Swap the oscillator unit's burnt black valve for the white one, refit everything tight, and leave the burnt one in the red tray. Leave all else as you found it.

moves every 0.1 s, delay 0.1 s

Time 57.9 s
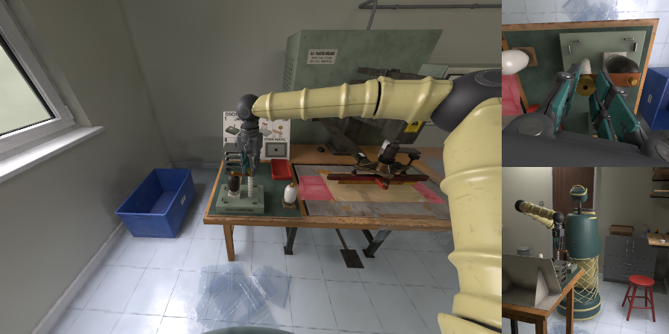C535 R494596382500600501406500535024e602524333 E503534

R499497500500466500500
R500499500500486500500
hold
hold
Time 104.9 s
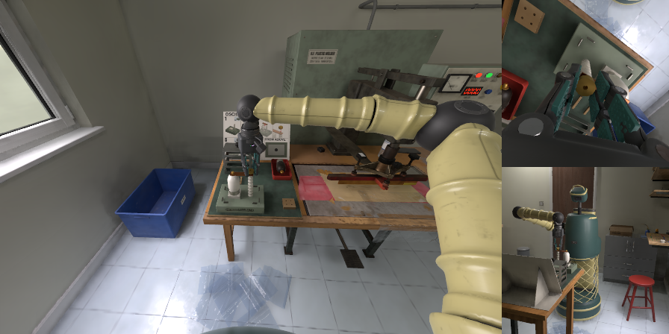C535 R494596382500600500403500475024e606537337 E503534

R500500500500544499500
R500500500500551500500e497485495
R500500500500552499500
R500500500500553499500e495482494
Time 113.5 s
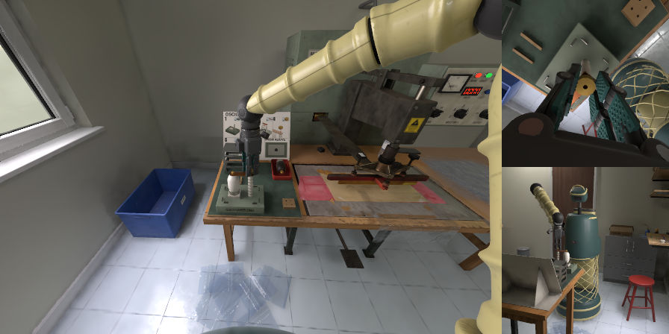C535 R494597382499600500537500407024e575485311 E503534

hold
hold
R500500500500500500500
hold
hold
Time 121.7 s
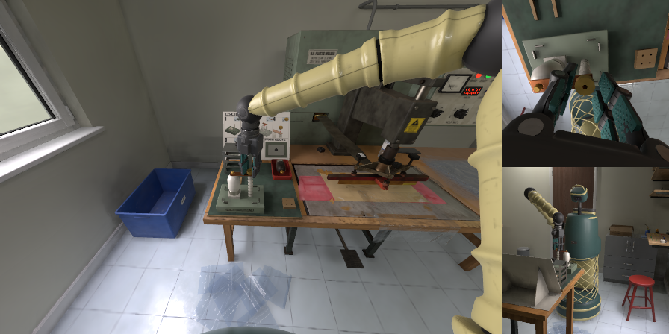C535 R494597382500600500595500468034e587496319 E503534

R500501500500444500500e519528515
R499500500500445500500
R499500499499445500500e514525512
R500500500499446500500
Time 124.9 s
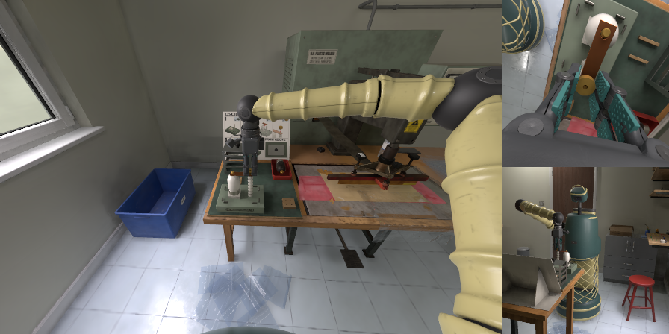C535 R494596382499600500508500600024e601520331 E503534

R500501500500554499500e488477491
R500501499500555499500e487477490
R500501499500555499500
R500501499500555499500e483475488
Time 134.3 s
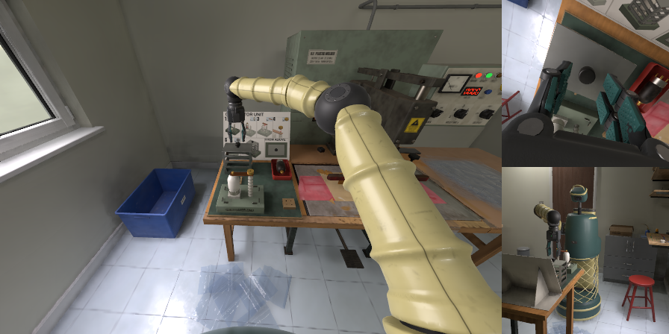C535 R477590444500600500599500512048e548530347 E503534

R501512503
R501518503500501499500
R500519501500501499496
R499515500501500500500
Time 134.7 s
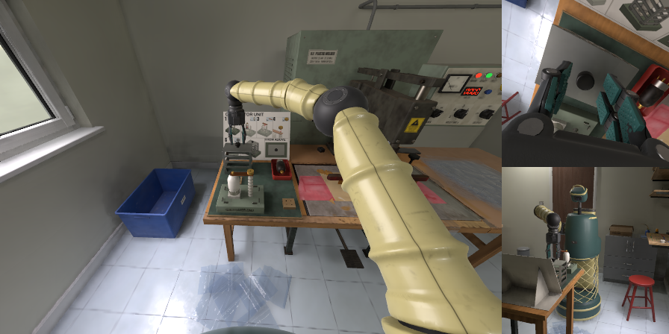C535 R477595445500600500599500511048e547532348 E503534

R500509500
Re504504502
R500501500
hold
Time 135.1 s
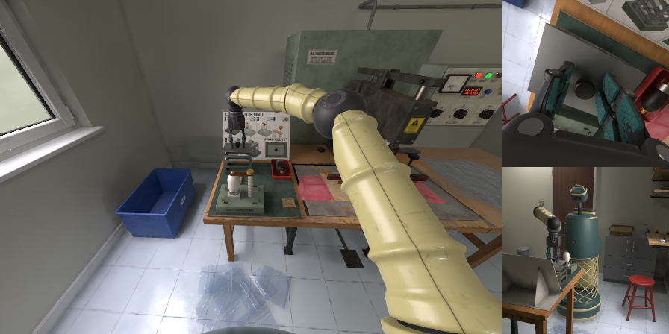C535 R477600445500600500599500511044e548534349 E503534

hold
hold
hold
R500500500500500500469
hold
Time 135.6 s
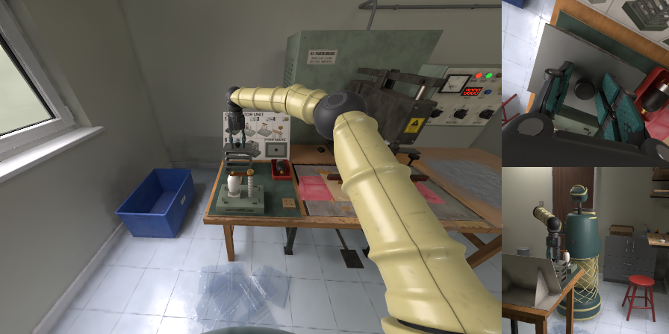C535 R477600445500600500599500511044e549534349 E503534

hold
hold
hold
hold
R500496500
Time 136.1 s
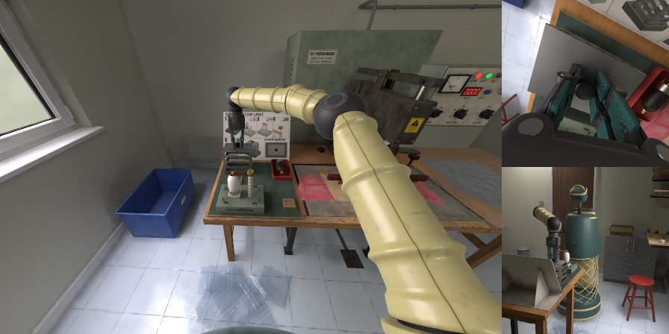C535 R477600445500600500599500511025e549534349 E503534

R500489500
R500476498
R500460493
R501450484e506474489
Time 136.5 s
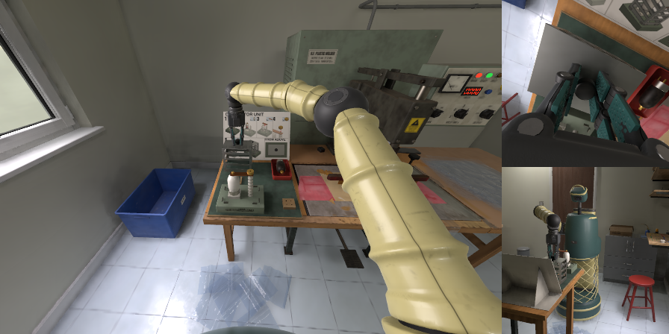C535 R477596445500600500599500511025e548532348 E503534

R504448472e518467484
R506451462e526461479
R507454455e531461477
R506457452
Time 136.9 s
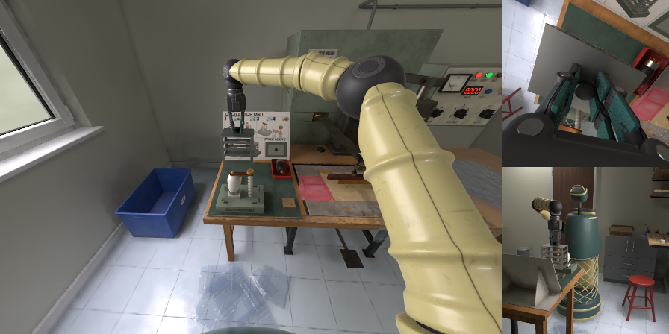C535 R479572432500600501599500511025e555518341 E503534

R506458452
R506461450498500500500e526468473
R505467445e528473473
R506477443497500500500e529477474
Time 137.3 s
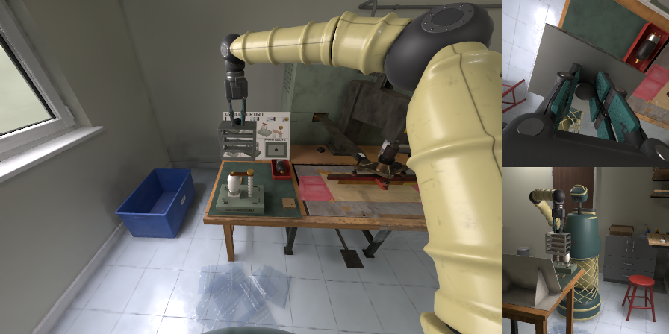C535 R482556411500600501599500511025e568502330 E503534

R505488442496499500500e528481477
R504502449495499500500e524488483
R502517463e518497491
R501533479497500500500e513506500
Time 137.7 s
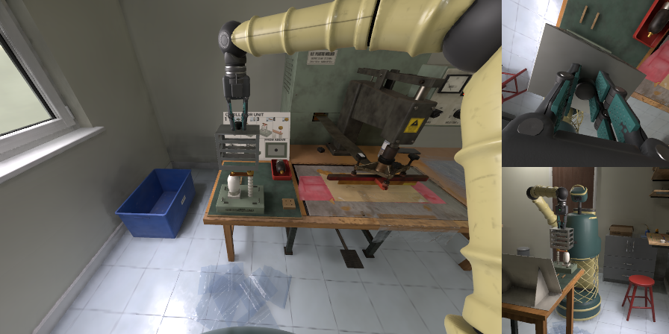C535 R484554388500600497599500512025e579494320 E503534

R501549492e508512509
R500555498e505516513
R500551499e503515513
R500540499e502513510
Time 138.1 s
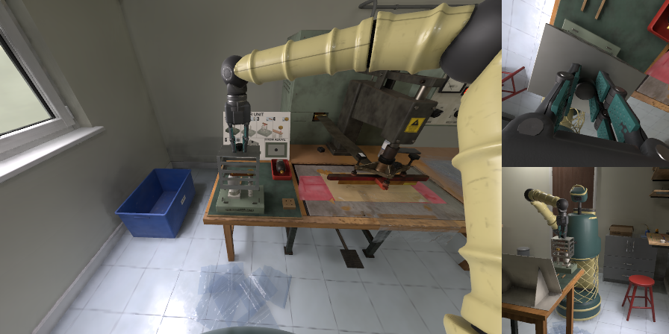C535 R484574384500600495599500512024e583498322 E503534

R500526499
R500516500
hold
hold
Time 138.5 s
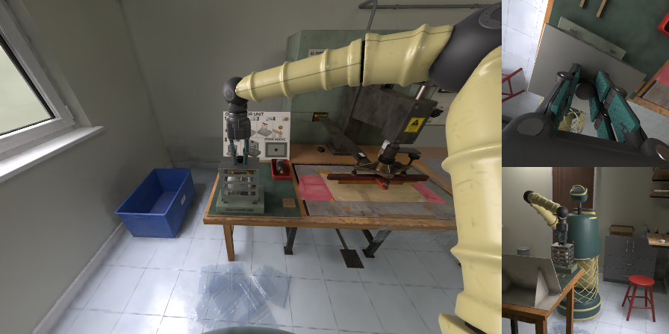C535 R484585384500600495599500512024e583502325 E503534

hold
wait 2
R500500500
R500501501
R500502501
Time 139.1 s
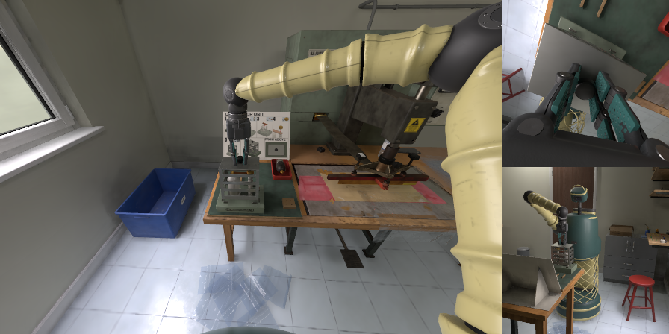C535 R484585384500600495599500512024e583502326 E503534

R499503500
R499503499
R500502500
hold
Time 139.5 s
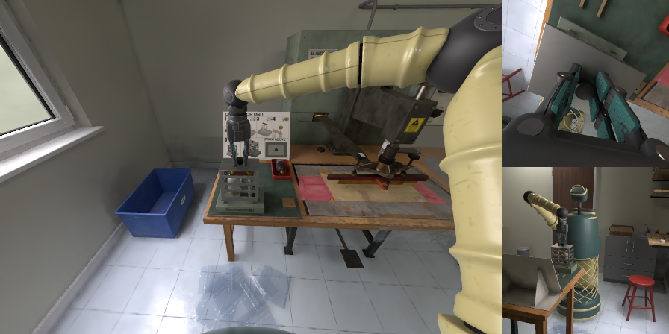C535 R484587385500600495599500512024e583502326 E503534

R500501501
R500501501
R500501501
R500501500
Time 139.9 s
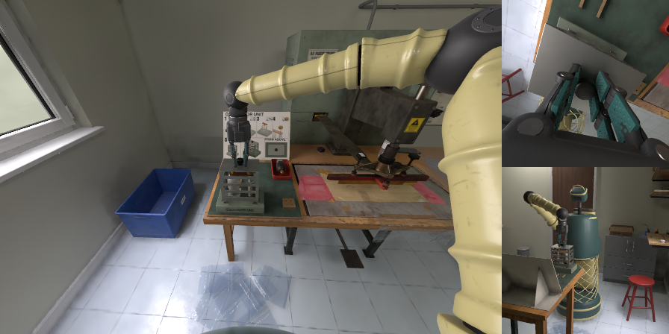C535 R484588385500600495599500512024e583503326 E503534

R500502499
R499501498501500500500
R499500496503500500500
R500500494504499500500
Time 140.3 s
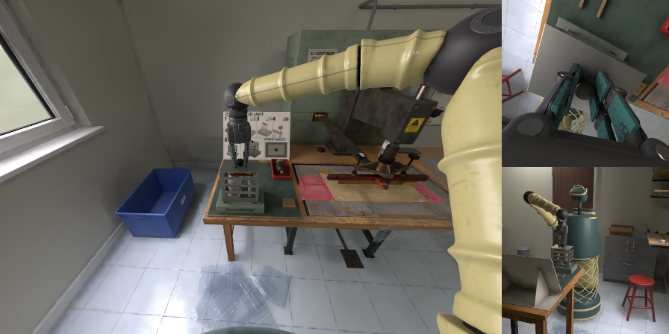C535 R484589385500600495599500512024e583503326 E503534

R500500494503499500500
R500501495502500500500
R499502498e502501500
R499501499e502503502
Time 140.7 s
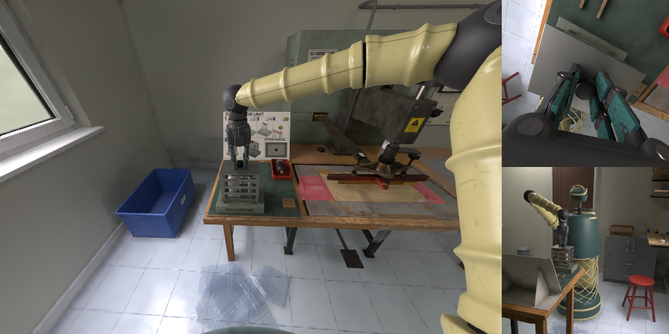C535 R484590383500600500599500512024e584501324 E503534

hold
hold
R500501500500500500521
hold
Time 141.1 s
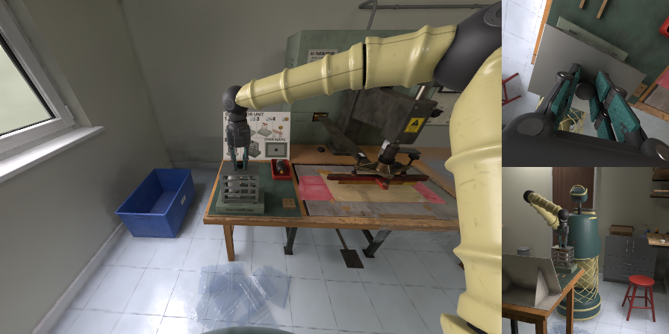C535 R484590383500600500599500512024e584501325 E503534

hold
hold
R500499499500500500510
R500493499
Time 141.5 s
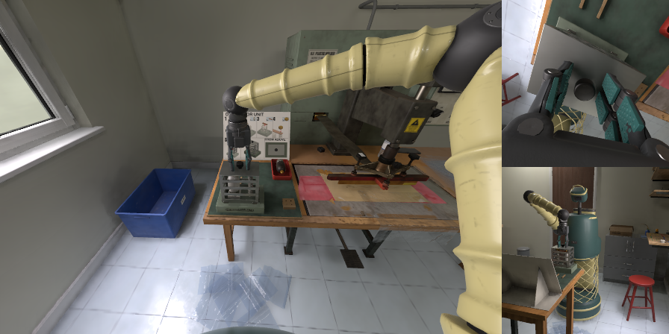C535 R484590383500600500599500512046e584501325 E503534

R500483500500500500524
R499467500e501490491
R499454499500500500523e501487488
R500457499e500488489
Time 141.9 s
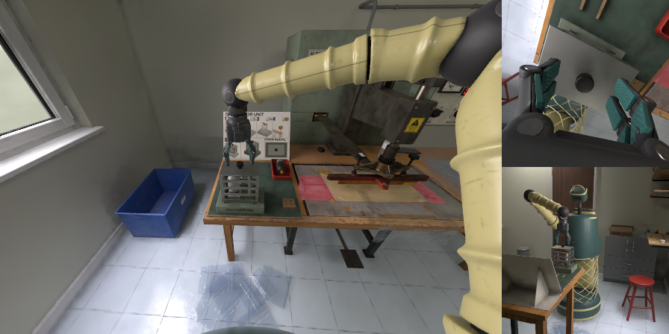C535 R484583382500600500599500513080e585499322 E503534

R500470499e499492493
R500485501
hold
hold
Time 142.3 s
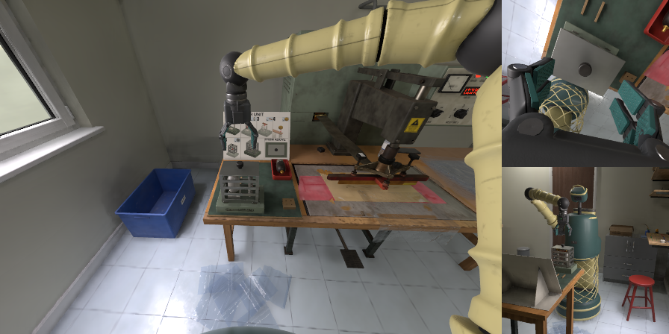C535 R484569382500600501599500512090e585495319 E503534

hold
hold
hold
hold
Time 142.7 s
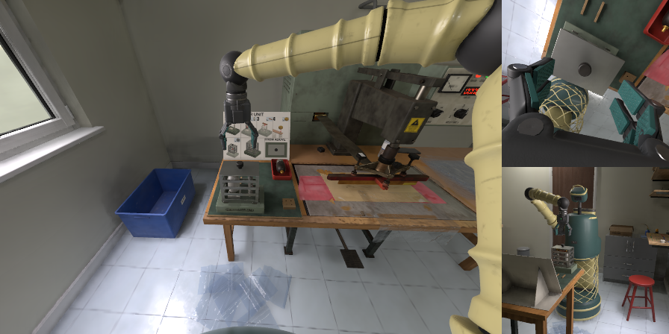C535 R484569382500600500599500513090e585495319 E503534

hold
hold
hold
hold
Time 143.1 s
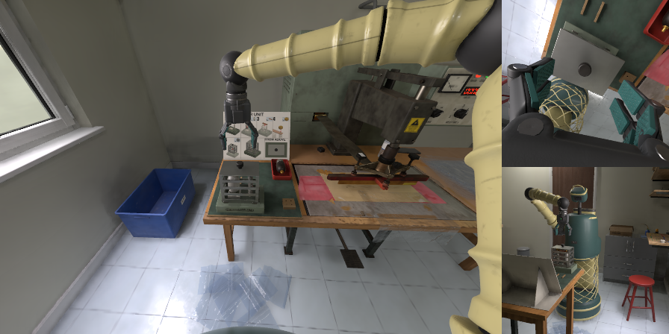C535 R484569382500600500599500512090e585495319 E503534

done
